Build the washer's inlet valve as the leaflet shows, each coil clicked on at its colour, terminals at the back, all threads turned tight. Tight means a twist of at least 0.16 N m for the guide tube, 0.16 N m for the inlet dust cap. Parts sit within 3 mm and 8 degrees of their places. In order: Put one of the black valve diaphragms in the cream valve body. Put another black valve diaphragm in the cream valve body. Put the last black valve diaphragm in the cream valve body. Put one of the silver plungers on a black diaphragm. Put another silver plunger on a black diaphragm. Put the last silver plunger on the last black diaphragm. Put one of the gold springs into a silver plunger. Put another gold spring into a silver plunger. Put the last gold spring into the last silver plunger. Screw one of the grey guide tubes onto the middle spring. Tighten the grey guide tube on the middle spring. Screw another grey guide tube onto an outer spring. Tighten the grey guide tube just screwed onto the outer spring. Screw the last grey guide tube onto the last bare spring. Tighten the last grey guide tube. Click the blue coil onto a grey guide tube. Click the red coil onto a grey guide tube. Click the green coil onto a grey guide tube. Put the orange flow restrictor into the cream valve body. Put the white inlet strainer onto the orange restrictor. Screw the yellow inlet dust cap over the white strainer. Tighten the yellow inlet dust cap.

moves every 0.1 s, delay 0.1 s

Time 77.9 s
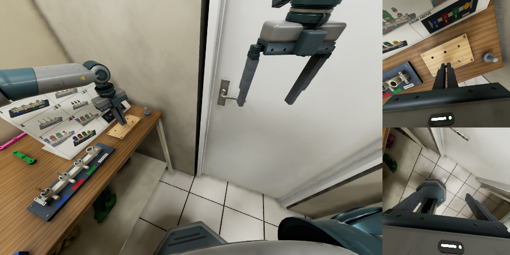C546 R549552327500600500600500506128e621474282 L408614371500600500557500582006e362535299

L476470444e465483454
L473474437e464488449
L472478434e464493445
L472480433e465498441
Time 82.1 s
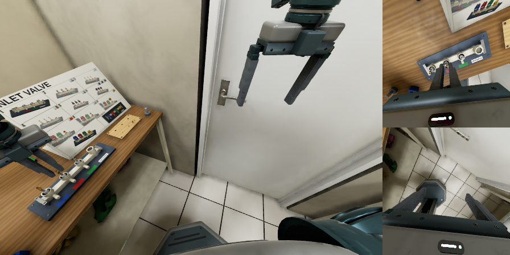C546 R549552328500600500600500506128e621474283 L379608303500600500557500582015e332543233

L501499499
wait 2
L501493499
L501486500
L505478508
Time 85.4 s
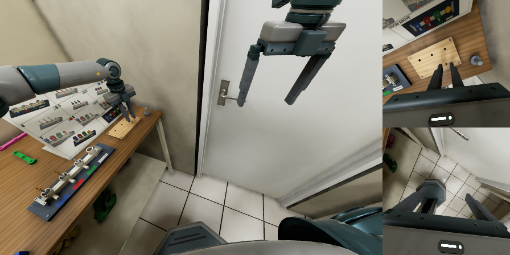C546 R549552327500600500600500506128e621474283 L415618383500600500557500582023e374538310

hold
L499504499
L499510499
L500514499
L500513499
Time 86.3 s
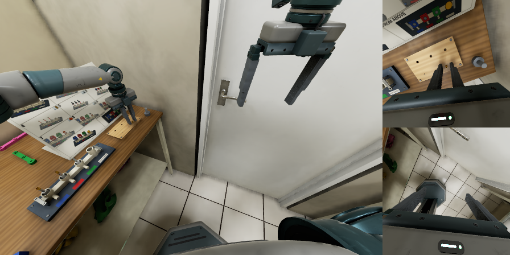C546 R549552327500600500600500506128e621474282 L415623383500600500557500582023e374540310

hold
hold
L500499499
hold
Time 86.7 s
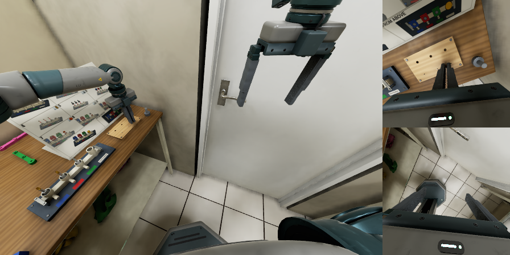C546 R549552327500600500600500506128e621474283 L415623384500600500557500582006e373540310

hold
L500494499
L500488498
L498478494
L495472487
L488467474
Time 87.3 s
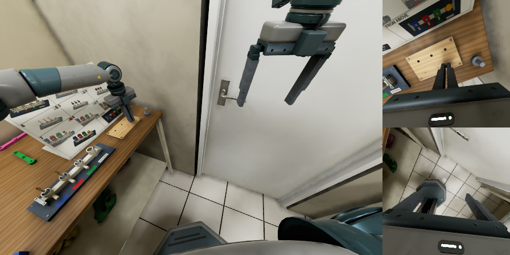C546 R549552327500600500600500506128e621474282 L415620383500600500557500582006e373539309

L481466460
L475469448
L473473442499500500500e462486456
L472477438e462487451
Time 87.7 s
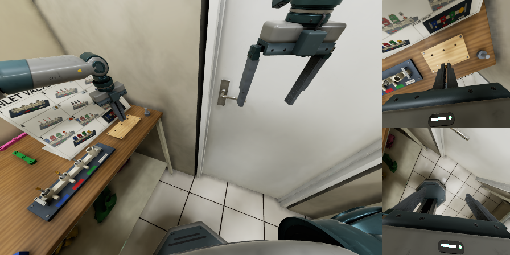C546 R549552327500600500600500506128e621474283 L408608369500600501557499582006e359531295

L471479437
L471481436
L471482436
L471483436
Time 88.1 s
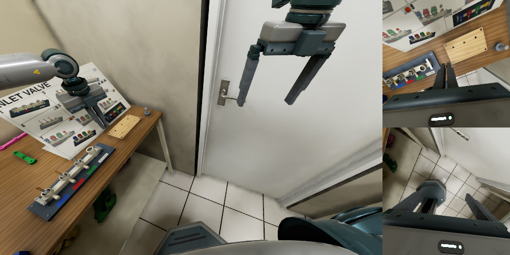C546 R549552328500600500600500506128e621474283 L399600348500600501557499582006e347529276

L471486436
L472492439e476509443
L474498444e480511446
L480508457
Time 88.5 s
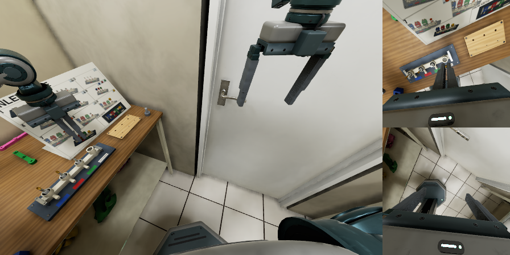C546 R549552328500600500600500506128e621474283 L389596327500600501557499582006e337532255

L487515471
L494518485
L498515494
L501509498
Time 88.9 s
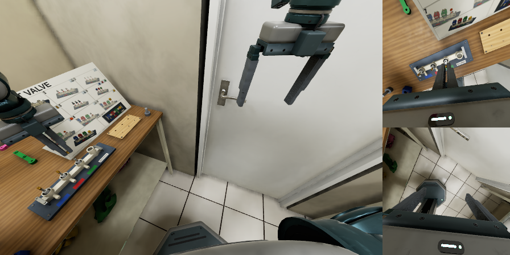C546 R549552328500600500600500506128e621474283 L384601318500600500557500582006e335536249

hold
hold
hold
hold
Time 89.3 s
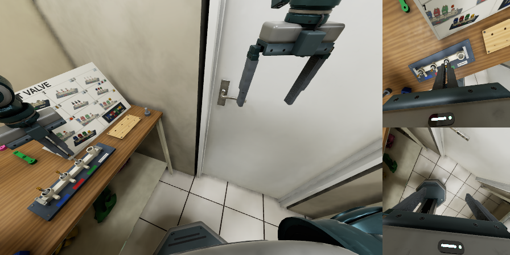C546 R549552328500600500600500506128e621474283 L384603317500600500557500582006e335537248

hold
hold
hold
L501499500
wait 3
L501502499
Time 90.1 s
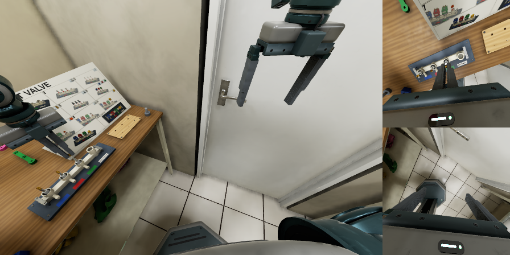C546 R549552328500600500600500506128e621474283 L384603318500600500557500582006e335537248

L501505498
L501509498
L501510498
L501510499
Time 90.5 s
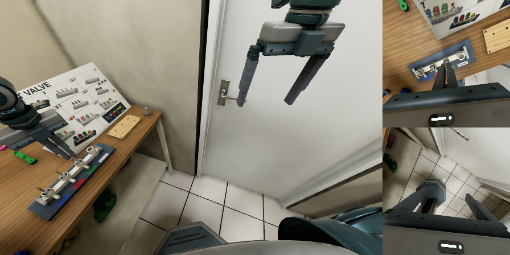C546 R549552328500600500600500506128e621474283 L384606317500600500557500582006e335538248

L501508499
L501505499
hold
hold
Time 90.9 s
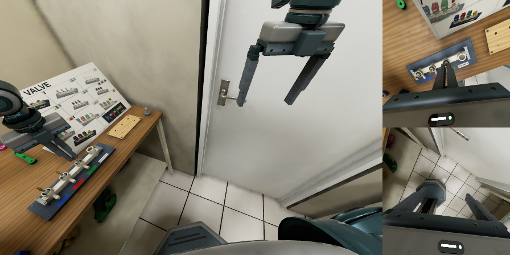C546 R549552328500600500600500506128e621474283 L384608317500600500557500582006e335539248

hold
L501499499500500500509
hold
hold
hold
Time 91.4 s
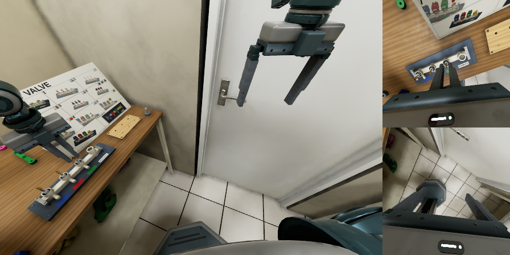C546 R549552328500600500600500506128e621474283 L385608317500600500557500582015e335539248

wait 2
L500494499
L499488499
L494479499500498500500
L485474497500497500535
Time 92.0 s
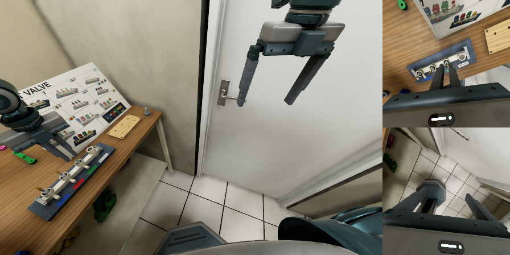C546 R549552328500600500600500506128e621474283 L384605317500600500557500582015e335538248

L467474495500494500500
L450479492500491500500e495503471
L437486490500488500500e494508465
L430492489500487501500e495510466
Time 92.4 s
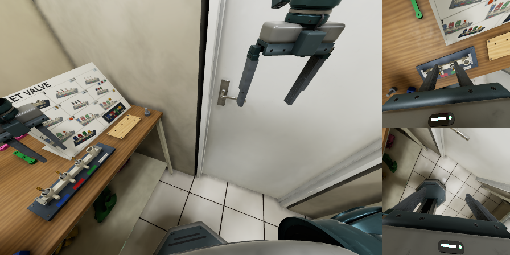C546 R549552328500600500600500506128e621474283 L369598315501600500549500587050e333539238

L428497489500486501500
L428499489500486501500
L428500489500486501500
L428500490500486501500
